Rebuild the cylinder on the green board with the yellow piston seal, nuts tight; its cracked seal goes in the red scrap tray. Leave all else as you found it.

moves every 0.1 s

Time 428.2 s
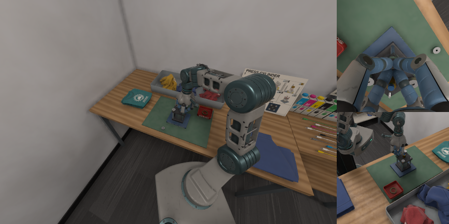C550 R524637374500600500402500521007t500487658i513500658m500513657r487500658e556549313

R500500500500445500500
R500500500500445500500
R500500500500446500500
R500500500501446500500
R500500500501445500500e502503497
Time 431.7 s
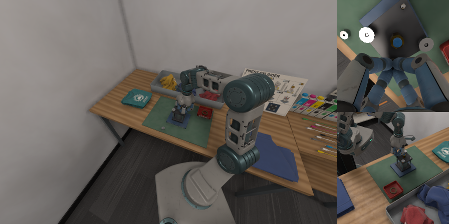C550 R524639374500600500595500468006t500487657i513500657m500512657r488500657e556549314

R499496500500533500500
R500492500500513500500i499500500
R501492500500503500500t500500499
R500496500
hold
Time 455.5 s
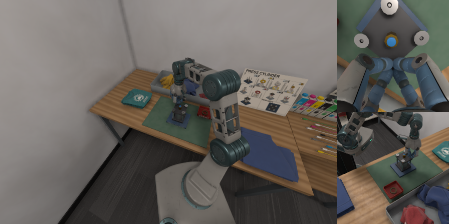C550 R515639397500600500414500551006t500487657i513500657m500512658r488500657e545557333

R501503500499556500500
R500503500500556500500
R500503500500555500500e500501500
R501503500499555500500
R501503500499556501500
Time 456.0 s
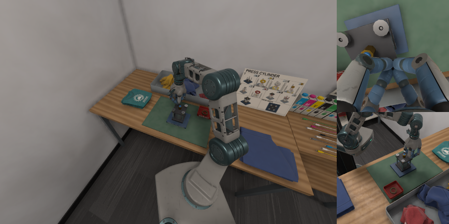C550 R515639397500600500497500600006t500487657i513500657m500512657r488500657e545556334

R500503500500556500500
R500503500500556500500
R500503500500556500500
R500503500500555500500
R500503500500555500500t500501500e500502501
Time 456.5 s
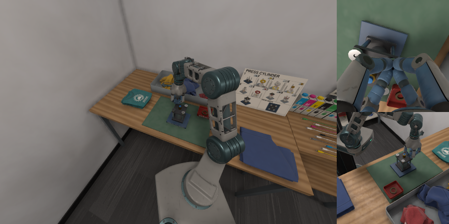C550 R515639397500600500583500555006t500487657i513500657m500512657r488500657e544554334

R500503500500556501500
R500503500500556501500
R500503500499556500500
R500503501500556500500i499500500
R500503500500552500500t500501500
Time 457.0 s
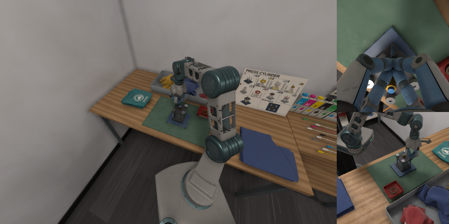C550 R515639397500600500591500459006t500488658i513500657m500512658r487500658e543554334

R500503500500533500500
hold
hold
hold
R500498500
R500494500500497500500
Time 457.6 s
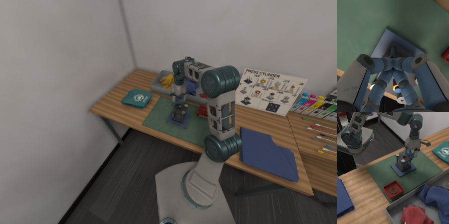C550 R515638397500600500582500442006t500488658i513500657m500513658r487500658e543553333

R500494500500478500500
R500496500500458500500t500500499
R500499501500448500500
R500500500500446500500e503504501
R500500499500445500500
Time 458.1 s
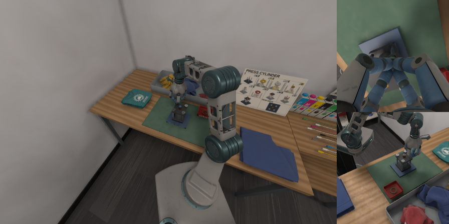C550 R515637397500600500600500510006t500487657i513500657m500513658r487500658e544554333

R500500500500445500500
R500500501500445500500
R500500500500445500500
R501500500500446500500
R500500500500446500500
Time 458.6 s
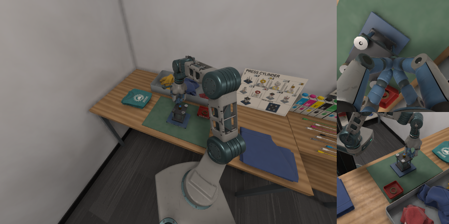C550 R515637397500600500544500590006t500487657i513500657m500513658r487500658e544555333

R499501500500445500500e502505500
R500500500500445500500
R501500500500445500500
R500500500500445500500
R499500500500446500500
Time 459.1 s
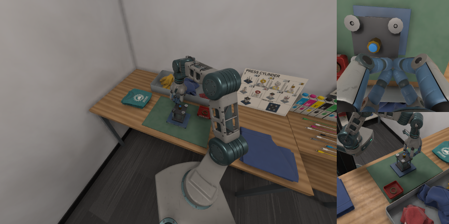C550 R515637397500600500447500585006t500487657i513500657m500513658r487500658e545556333

R500500500500446500500
R500500500500445500500
R500500500500445500500
R500500500500445500500e502503499
R500500500501445500500
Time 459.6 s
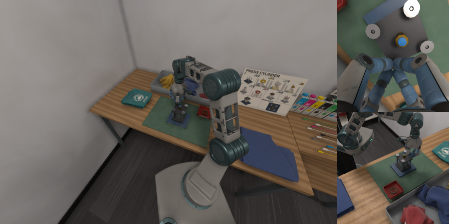C550 R515637397500600500400500500006t500487657i513500657m500513658r487500658e545557333

R500500500501446500500
R499500500500446500500
R500500500500445500500
R501500500500445500500e502503499
R500500499500445500500
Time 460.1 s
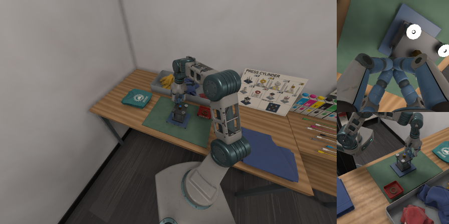C550 R515637397500600500447500415006t500487657i513500657m500513658r487500658e546557333

R500501499500449500500
R499505500501468500500
R500509500501492500500
R500507500500521500500
R500503501500543500500
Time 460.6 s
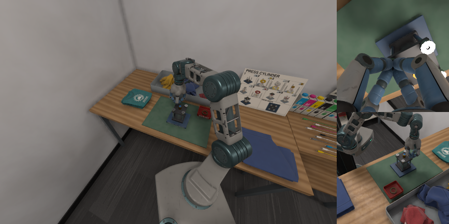C550 R515639397500600500480500402006t500487657i513500657m500512658r487500658e546558334

R500503501500553500500e500503501
R500503501500556500500
R501503500500556500500
R501503501499556500500
R501503501499556500500
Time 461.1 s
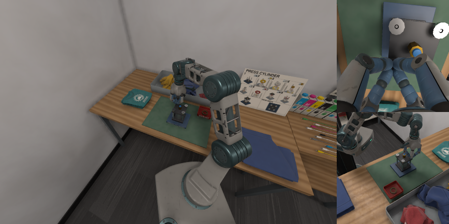C550 R515639397500600500407500463006t500487657i513500657m500512658r487500658e546558333

R500503500499556500500
R500503500500556500500
R500503500500556500500
R501503500499556500500e500502502
R501503500499556500500t500501501i499500501
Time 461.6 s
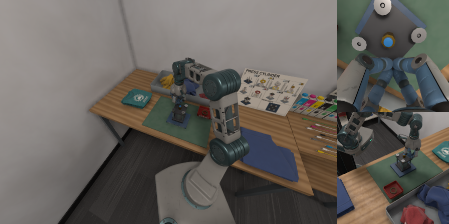C550 R515639397500600501419499559006t500487657i513500657m500512658r487500657e545557333

R501503500499556500500
R500503500499556500500
R500503500499556500500
R500504500500556500500
R500504501500556500500e500501501
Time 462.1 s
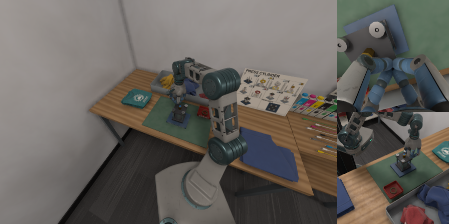C550 R515639397500600500507500600006t500488658i512500658m500513658r487500658e544555334

R500503501500556500500t500499499i500500499e500502501
R501503500500556500500
R501503500500556500500
R500503500499556500500
R500503500499556500500
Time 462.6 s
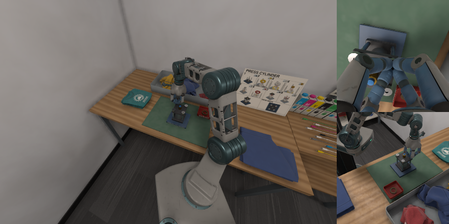C550 R515639397500600500588500547006t500487657i513500657m500512658r487500657e544555334

R500503500500556500500
R500503500500556500500
R500503500500556500500m500501500e500501500
R500503500500552500500
R500503500500533500500
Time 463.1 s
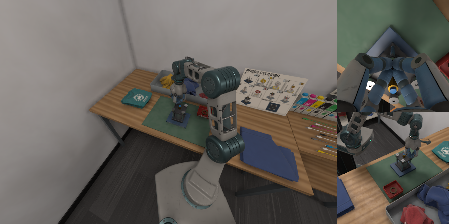C550 R515639397500600500587500452007t500487657i513500657m500513657r488500657e543554334

R500502501500513500500
hold
hold
R500498501m500499500
R500493501500497500500
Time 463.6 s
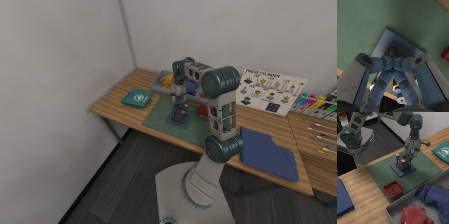C550 R515639397500600500582500442007t500487657i513500657m500513658r487500658e543554333

R499493500500478500500
R500497499500458500500
R500500500500448500500
R500500501500446500500
R500500500500445500500
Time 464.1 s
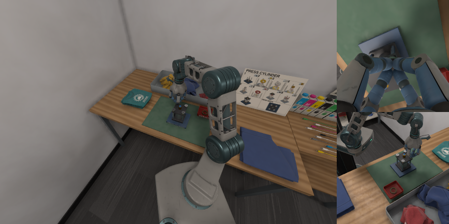C550 R515637397500600500600500510007t500487657i513500657m500513658r487500658e544554333

R500500500500445500500
R500500500500445500500e503504500
R500500500500445500500
R501500500500445500500
R500500500500445500500
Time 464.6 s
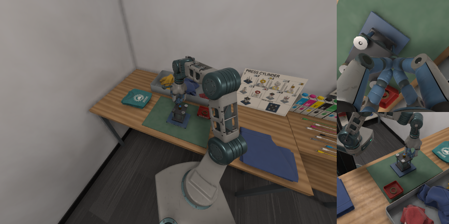C550 R515637397500600500544500590007t500487657i513500657m500513658r487500658e545555333

R499500500500446500500
R500500500500446500500
R500500500500445500500
R500500500500445500500e502505500
R500500500500446500500
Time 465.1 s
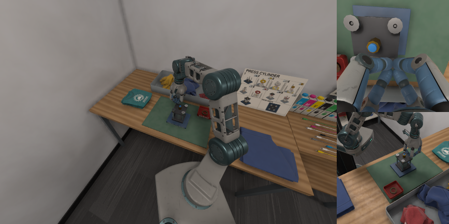C550 R515637397500600500447500585007t500487657i513500657m500513658r487500658e545556333

R500500500500446500500
R500500500500445500500
R500500500500445500500
R500500500500445500500
R500500500501445500500
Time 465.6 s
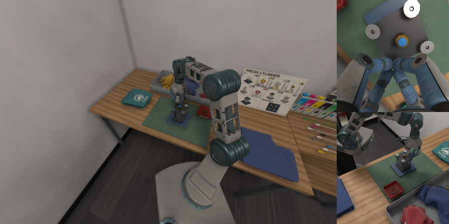C550 R515637397500600500400500500007t500487657i513500657m500513658r487500658e545557333

R499500500501446500500
R500500500500446500500e501504501
R500500500500445500500
R501500499500445500500
R500500499501445500500
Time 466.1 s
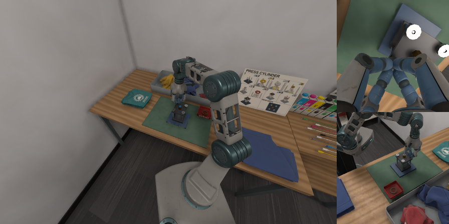C550 R515637397500600500447499415007t500487657i513500657m500513658r487500658e546558333

R499501500501449500500
R500505500500468500500
R500509500500492500500
R500508500500521500500
R500503500500543500500e501504500
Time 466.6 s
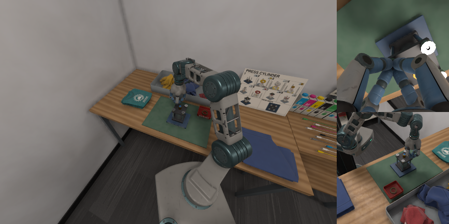C550 R515639397499600500480500402007t500487657i513500657m500513658r487500658e546558334

R500503501500553500500
R500503500500556500500
R500503501499556500500
R500503501499556500500
R500503500499556500500
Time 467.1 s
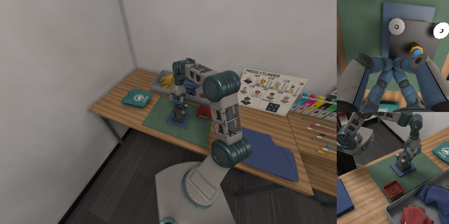C550 R515639397499600500407500463007t500487657i513500657m500513658r488500657e546558333

R500503500500556500500
R500503500499556499500
R500503500499556500500e499502503
R501503500499556500500i500500501
R501503500500556500500
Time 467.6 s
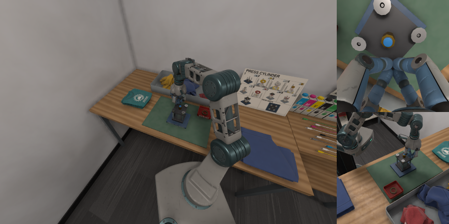C550 R515639397500600500414500551007t500487657i513500657m500512658r488500657e545557333

R501503500500556500500
R501503500499556500500
R501503500499556500500
R500503500499556500500e500501501
R500503500500556500500
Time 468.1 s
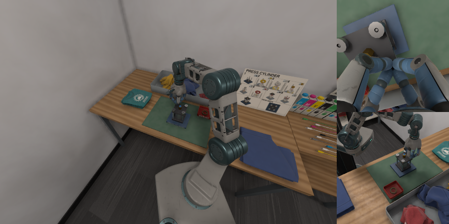C550 R515639397500600500507500600007t500487657i512500658m500513658r487500658e545556334

R501503500500556500500
R501503500499556500500
R501503500499556500500i501500500
R500503500500556500500
R500503500500556500500e500501500
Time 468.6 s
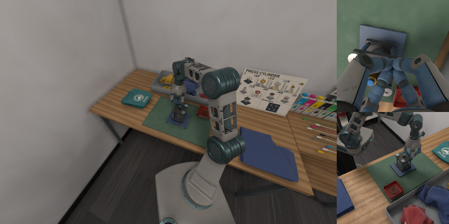C550 R515639397500600500589500547007t500487657i512500658m500513658r487500658e544555334

R500503500500556500500
R500503500500556500500
R500503500499556500500
R500502500499552500500
R500497500500533500500
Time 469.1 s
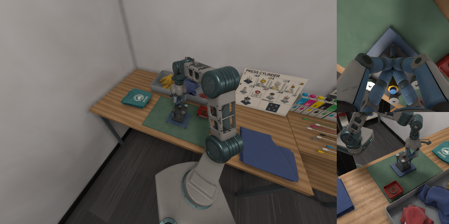C550 R515639397500600500587500451007t500487657i513500657m500512658r487500658e543554334

R500492500
R500492500500503500500
hold
hold
hold
